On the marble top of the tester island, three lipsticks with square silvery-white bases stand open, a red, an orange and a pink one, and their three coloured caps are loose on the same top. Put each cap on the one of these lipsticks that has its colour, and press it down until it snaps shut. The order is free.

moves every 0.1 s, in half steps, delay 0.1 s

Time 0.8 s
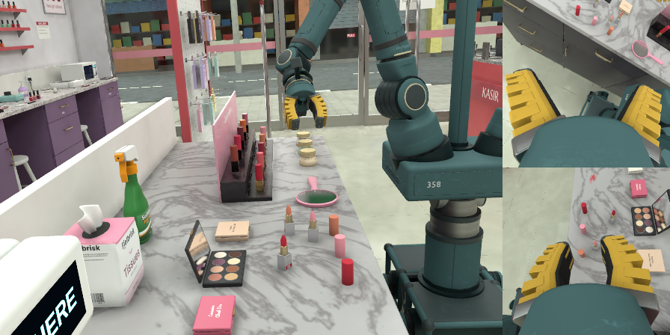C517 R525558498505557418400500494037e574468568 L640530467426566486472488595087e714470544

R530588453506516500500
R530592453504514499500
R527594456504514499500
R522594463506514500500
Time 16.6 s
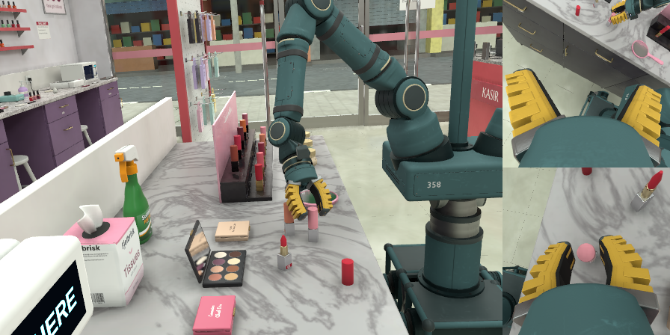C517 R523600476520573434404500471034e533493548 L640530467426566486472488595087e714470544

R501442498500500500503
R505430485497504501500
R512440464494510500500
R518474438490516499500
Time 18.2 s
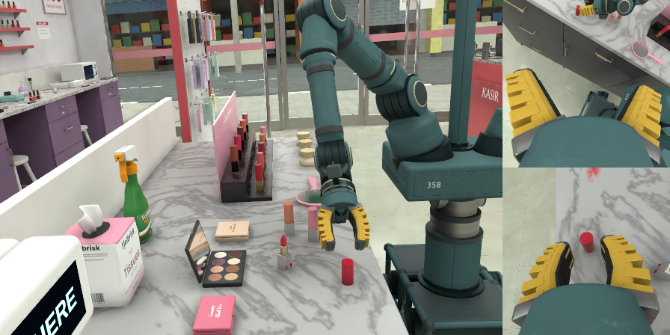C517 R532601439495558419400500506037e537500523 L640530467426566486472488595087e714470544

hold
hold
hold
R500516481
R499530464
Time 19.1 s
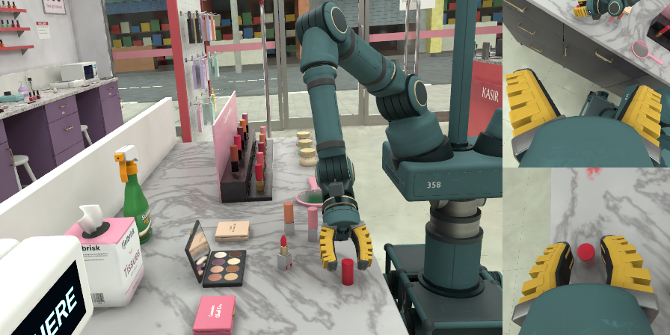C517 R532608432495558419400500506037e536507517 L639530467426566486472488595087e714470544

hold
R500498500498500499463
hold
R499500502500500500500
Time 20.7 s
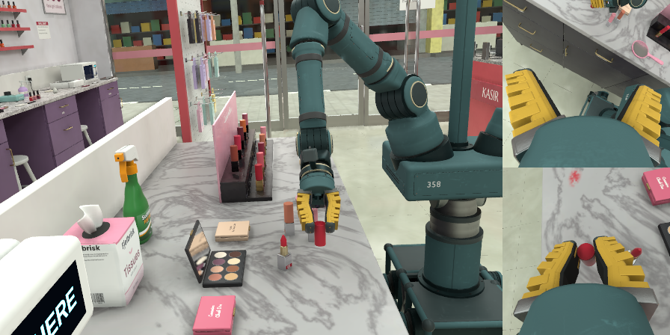C517 R520594449492558419400500510017e536496533 L639530467426566486472488595087e714470544

R434462569500504500500
R448472553500504500500
R464482535
R482492515
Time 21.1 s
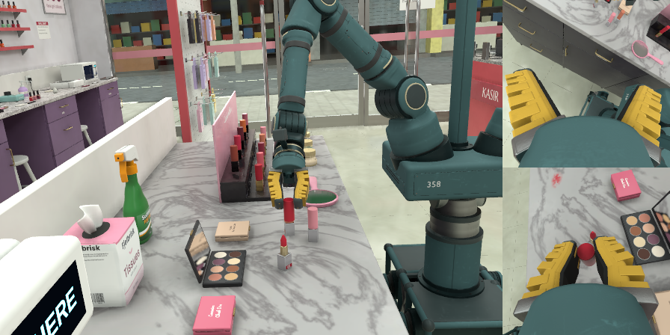C517 R508587462490558419401500513016e536491545 L639530467426566486472488595087e714470544

R494496505
hold
hold
R495502463
R491502428
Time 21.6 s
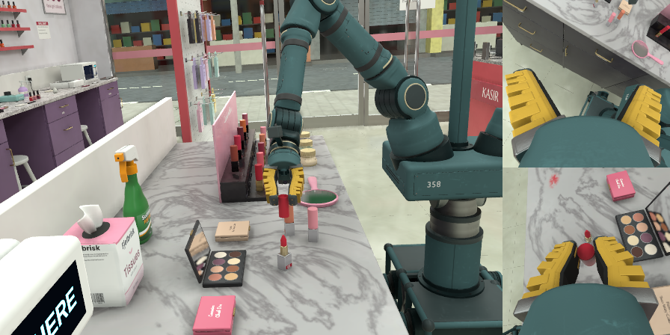C517 R507586463490558419401500513016e537490547 L639530467426566486472488595087e714470544

R491504424
R493508443
R496520473498502499500
R499534491
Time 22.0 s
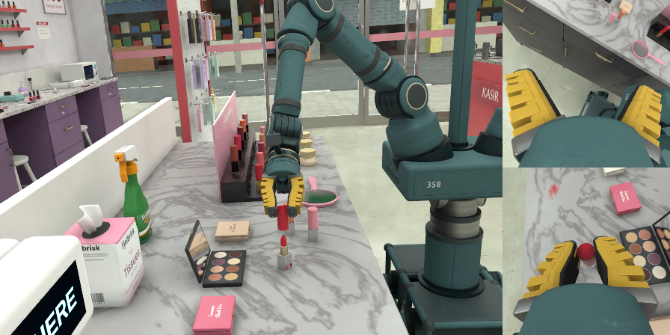C517 R505587450490558419401500512016e533496540 L639530467426566486472488595087e714470544

R498534499
R500526500
R502514501
R502508501
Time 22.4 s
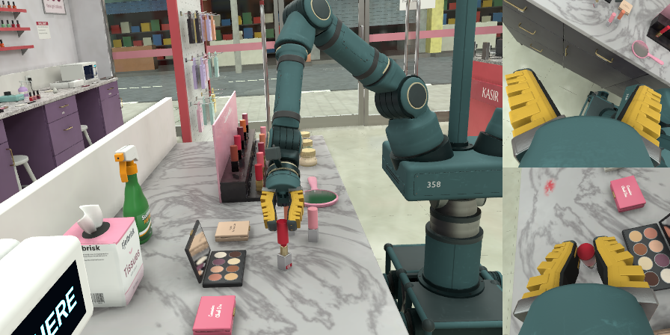C517 R505593448489557419401500513016e531500537 L639530467426566486472488595087e714470544

R499508502
R499508502
hold
hold
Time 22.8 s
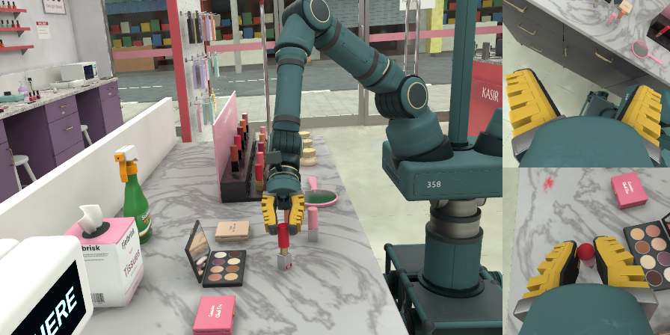C517 R505595449489558419401500513016e530501536 L639530467426566486472488595087e714470544

hold
R498510499e491510501
R498520499
R500524500
R503520499
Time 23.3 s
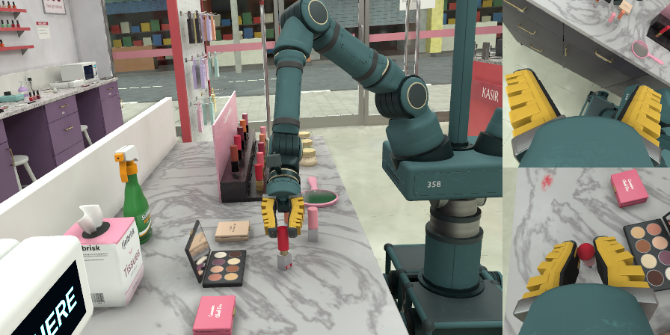C517 R505597449489558419401500513016e529502536 L640530467426566486472488595087e714470544

R500516500
R499520502
R499520502
hold
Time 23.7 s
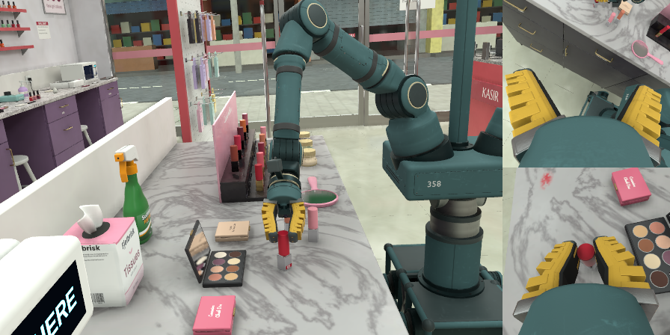C517 R505599448489556418401500513017e528504535 L640530467426566486472489595087e714470544

hold
R500510500
R500502500503500499520
hold
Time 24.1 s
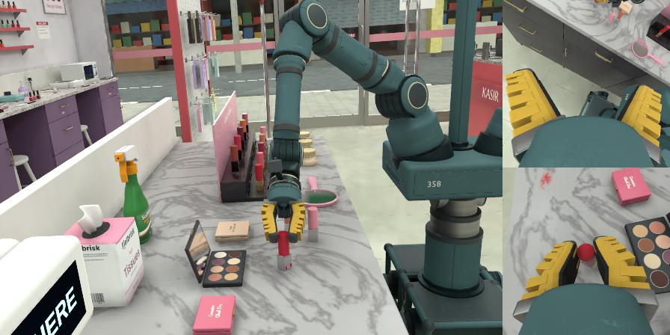C517 R505599448489557418401500513017e528504535 L640530467426566486472488595087e714470544

hold
R500502500
hold
hold
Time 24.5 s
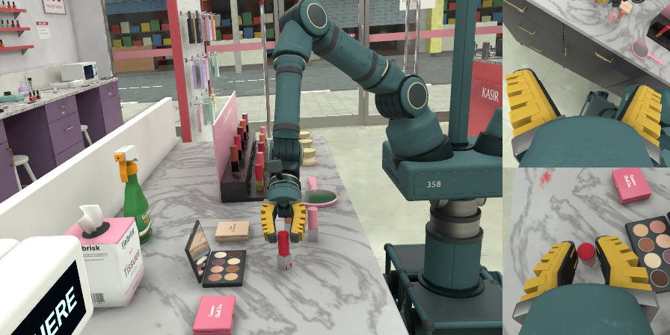C517 R505599448489557419401500513033e528504535 L640530467426566486472488595087e714470544

hold
hold
R503474518
R505448537
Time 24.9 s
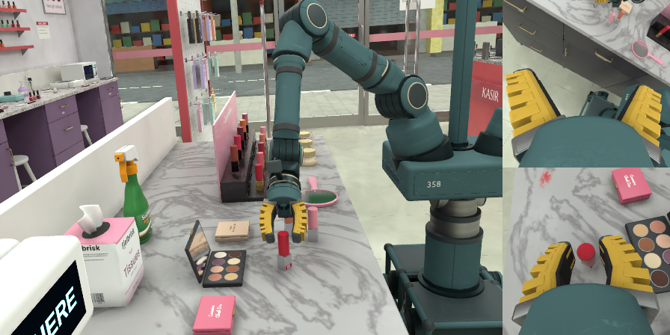C517 R505599448489557419401500513033e528504535 L640530467426566486472488595087e714470544

R506428552
R509424557500500500540
R509420557500500500540
R507420557501498498540
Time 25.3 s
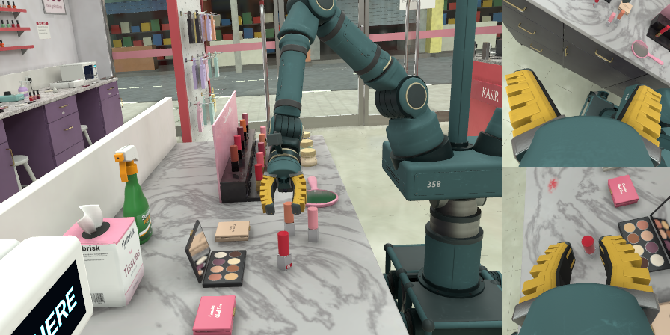C517 R506586458489557419401500513033e535492544 L640530467426566486472488595087e714470544

R506432548501498498540
R506452535500500500531
R502474520
hold
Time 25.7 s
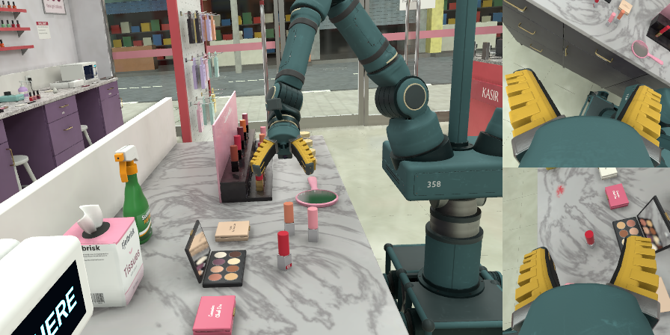C517 R508572469489557419401500513074e547481553 L640530467426566486472488595087e714470544

hold
hold
hold
hold
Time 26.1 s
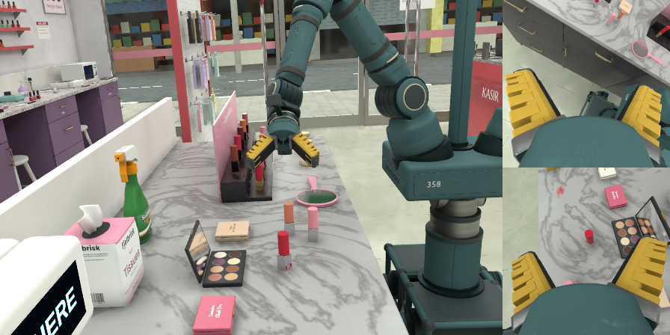C517 R507571469489557419401500513087e548480554 L639530467426566486472488595087e714470544

hold
hold
hold
hold
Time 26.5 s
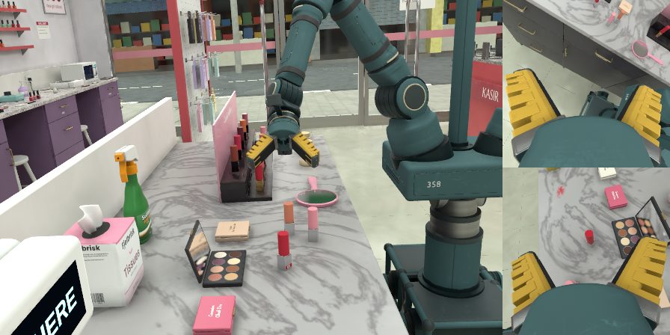C517 R507571469489557419401500513087e548480554 L639530467426566486472488595087e714470544

hold
hold
hold
hold
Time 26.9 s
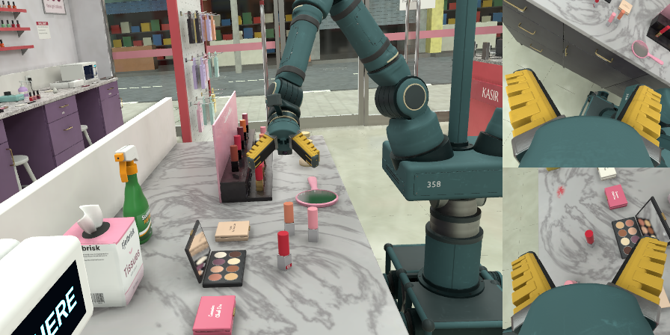C517 R507571469489557419401500513087e548480554 L639530467426566486472488595087e714470544

done
